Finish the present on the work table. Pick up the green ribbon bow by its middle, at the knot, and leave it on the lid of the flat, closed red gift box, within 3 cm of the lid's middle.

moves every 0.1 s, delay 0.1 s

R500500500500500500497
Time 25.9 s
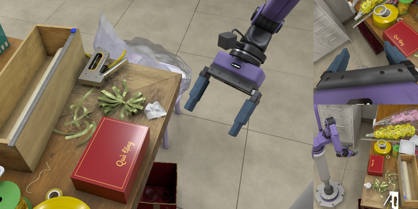C549 R527619338451564441426506567094e564523342

R496502504500502500500
R489505511500506500491
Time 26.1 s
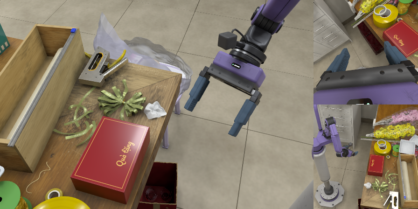C549 R526619339450564441427506568094e564523342

R481509520501510500500
R473514529502514500487
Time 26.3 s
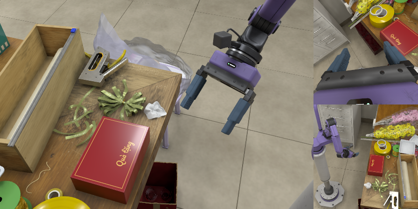C549 R522621343446564445432506573085e562524345

R470516534501517501500
R470517536501518501495
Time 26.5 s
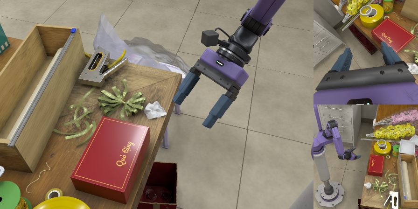C549 R517624349441564451439505579079e561526347

R471519537501518500500
R471520538501517500494
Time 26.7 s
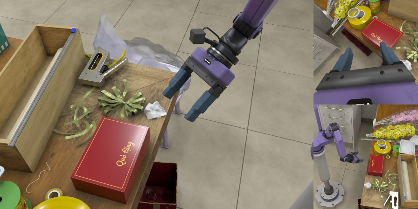C549 R509629359434564462453504588074e557531354

R472520539502517501500
R474521539502518501495
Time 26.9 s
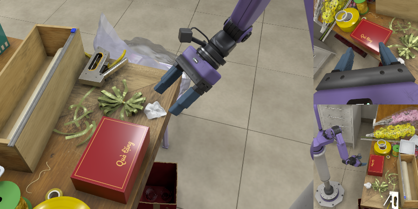C549 R504632366430564469462504592068e555533356

R475522539501518500500
R476522539501517500496
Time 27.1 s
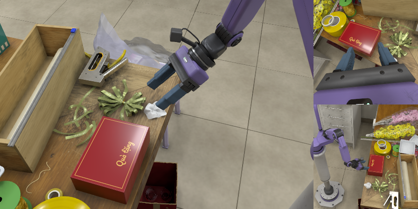C549 R499637374426564479475503597063e552538360

R477523540502517500500
R478524539502518500495e487527507
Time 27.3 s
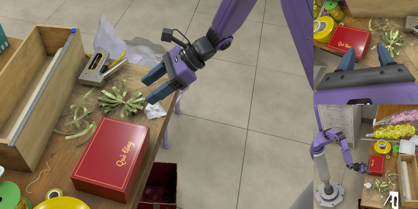C549 R493642383424564489487502599059e549543363

R479526537501518500500
R479527536500518500497
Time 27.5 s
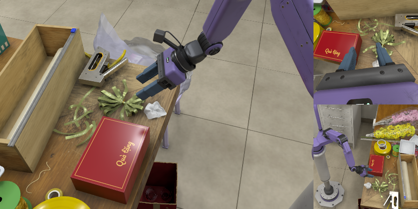C549 R488649394424565502504501600054e545552366

R481527531500516500500
R486525525501514499500
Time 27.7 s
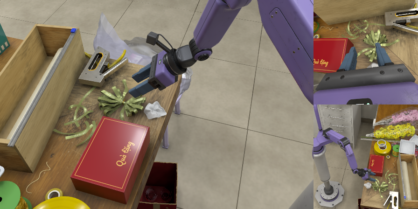C549 R483655401425565511516502599051e541558368

R489520518501511499500
R492515512501508500500
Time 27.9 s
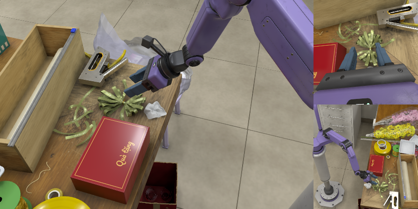C549 R481659404426565517523501597051e540561368

R496509506500505500500
R499503502
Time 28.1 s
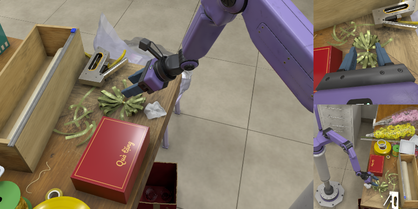C549 R480662407427565521529501596051e538565368

hold
hold
R496507501501500500496
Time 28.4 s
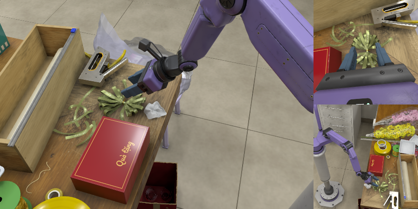C549 R480663407427565521529501596051e538565368

R491515503
R488521503500501500500
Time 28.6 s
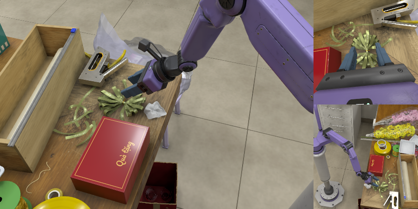C549 R479664407427565522529501596051e537567368

R488524504
R490523503501501500496
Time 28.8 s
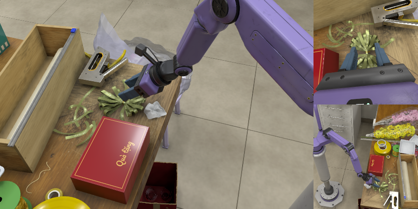C549 R477668408427565522530501596047e535571369

R494519502
R497515500500500500495
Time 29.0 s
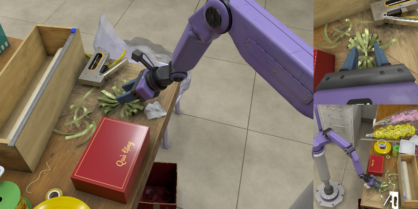C549 R474674409428565523530500595043e533577369

R500511501
R500507500500500500496
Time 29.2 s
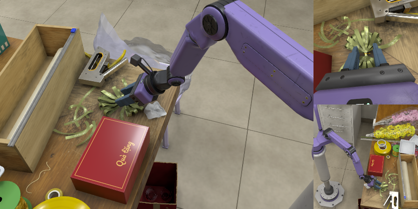C549 R473678409428565523530500595038e532581370

R500505500
R500502500500500500496
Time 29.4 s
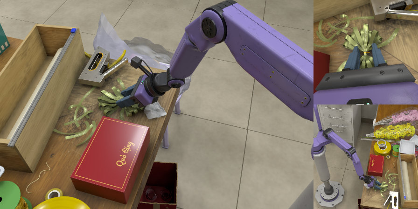C549 R473679409428565523530500595034e532582370

hold
R500500500500500500496
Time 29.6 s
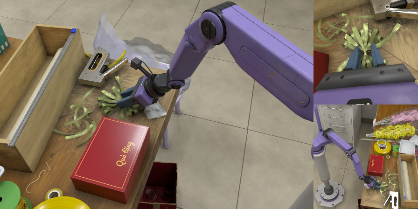C549 R473680409428565523530500595030e532582370

hold
R500500500500500500496
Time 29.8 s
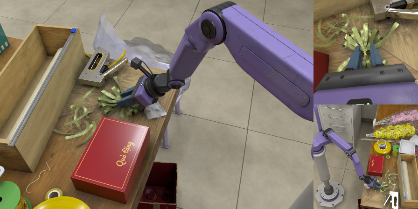C549 R473680409428565523530500595026e532582370

hold
R500500500500500500496
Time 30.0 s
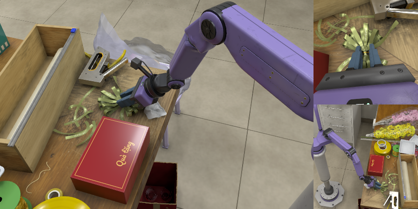C549 R473680409428565523530500595022e532582370

hold
R500500500500500500496
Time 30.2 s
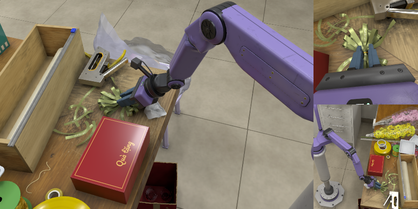C549 R473680409428565523530500595018e532582370

hold
R500500500500500500496
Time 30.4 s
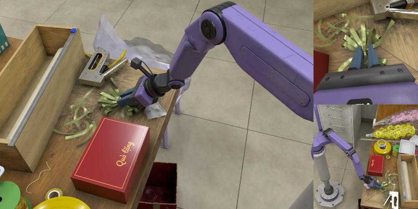C549 R473680409428565523530500595016e532582370

hold
R500500500500500500496
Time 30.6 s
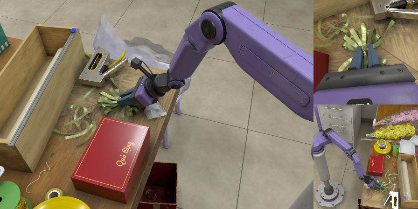C549 R473680409428565523530500595016e532582370

hold
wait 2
R500494500
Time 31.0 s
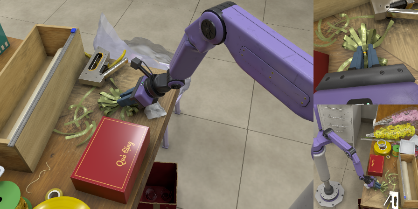C549 R473680409428565523530500595016e532582370

R500486500
R501478499
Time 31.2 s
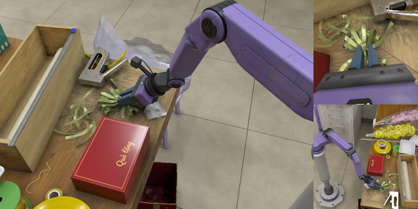C549 R473678409428565523530500595016e532582370

R500470499
R500461497
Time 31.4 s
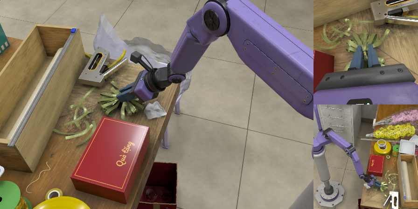C549 R474670409428565523530500595016e533574369

R500456495
R499455493
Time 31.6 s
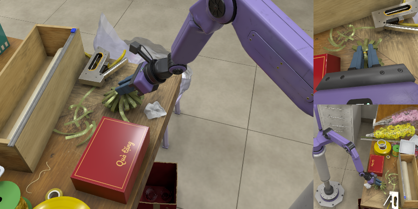C549 R474663408428565523530500595016e534569368

R499456490
R499464488
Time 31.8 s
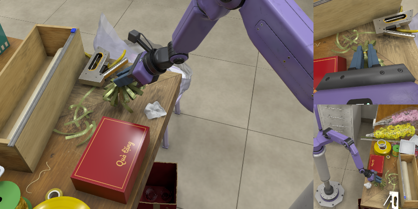C549 R473652406428565523530500595016e535560365

R500475489
R500488493
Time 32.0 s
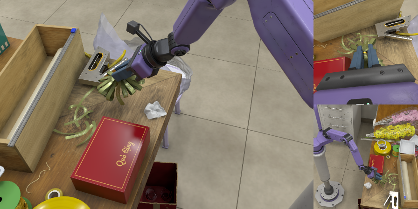C549 R473645403428565523530500595016e536553361

R499496498
hold
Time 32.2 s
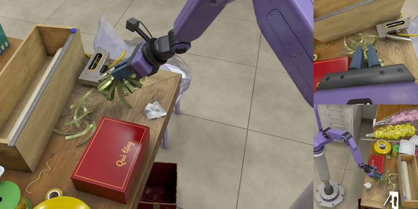C549 R473643402428565523530500595016e537550359

R500500501
hold
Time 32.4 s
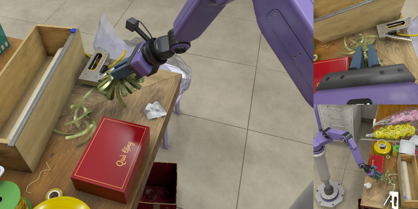C549 R473643402428565523530500595016e537550359

hold
hold
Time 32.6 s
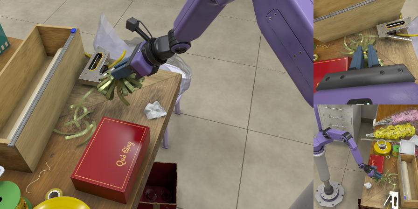C549 R473643402428565523530500595016e537550359

hold
hold
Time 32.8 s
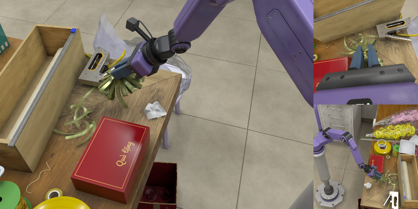C549 R473643402428565523530500595016e537550359

hold
hold
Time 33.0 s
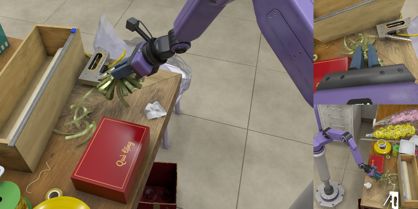C549 R473643402428565523530500595016e537550359

hold
hold
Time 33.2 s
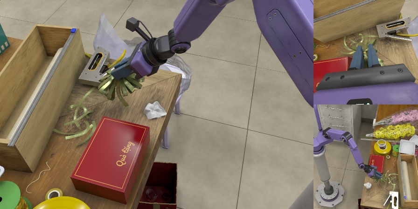C549 R473643402428565523530500595016e537550359

hold
hold
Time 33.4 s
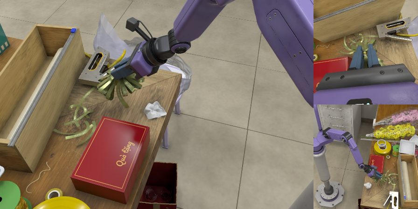C549 R473643402428565523530500595016e537550359

hold
hold
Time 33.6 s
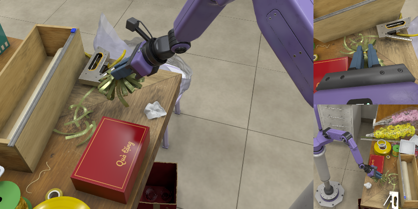C549 R473643402428565523530500595016e537550359

hold
hold
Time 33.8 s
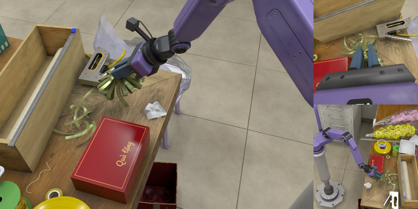C549 R473643402428565523530500595016e537550359

hold
hold
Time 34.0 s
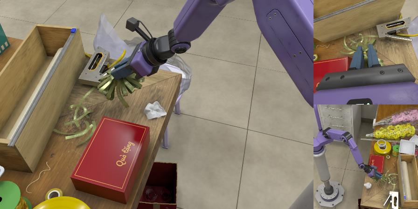C549 R473643402428565523530500595016e537550359

hold
hold
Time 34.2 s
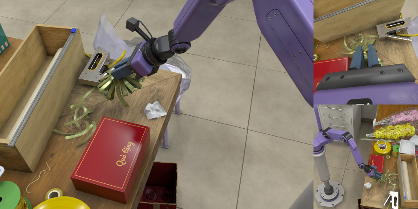C549 R473643402428565523530500595016e537550359

R500490492500498500500
R499480482500497500500
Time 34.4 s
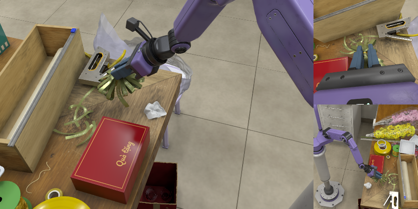C549 R473643402428565522530500595016e537550359

R498474472500495499500
R499472465500494499500
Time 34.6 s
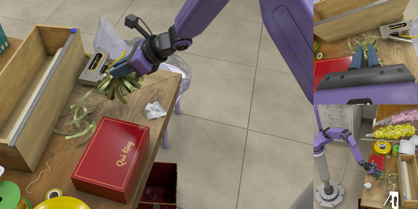C549 R473636395427565520526500597016e539543353

R499475460500493500500
R498481456500493500500
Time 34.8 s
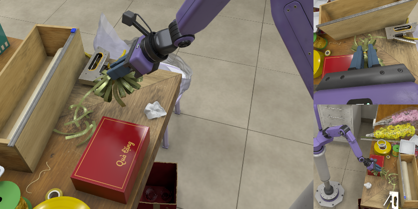C549 R473630386426566516521500598016e540538347

R498491453500493500500
R499501453500494500500
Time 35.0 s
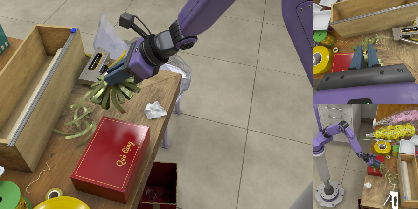C549 R472627378426566513517500599016e541536344

R499514456499494499500
R499525461499493499500
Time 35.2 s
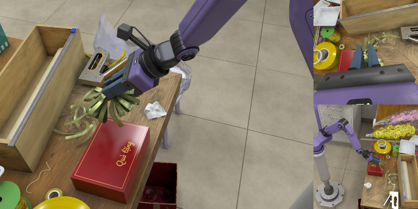C549 R472630366425566508511500599016e540535336

R499535470500493500500e482519503
R499541478500494500500e476525511
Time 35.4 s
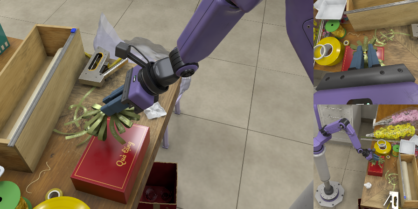C549 R471635360425566505507500600016e539537336

R500541486500494500500e477528515
R500538491500494500500
